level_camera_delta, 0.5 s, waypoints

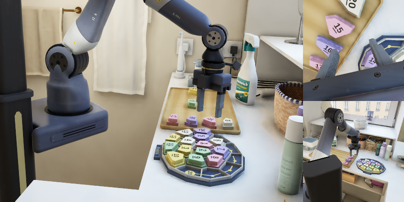R 190 344 1046, 1 100 -1, 66 -1 -76, 61. Base. Camera 414, 1 29 96, 100 -4 0

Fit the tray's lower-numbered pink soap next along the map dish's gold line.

R518508534501524500500 B500500500
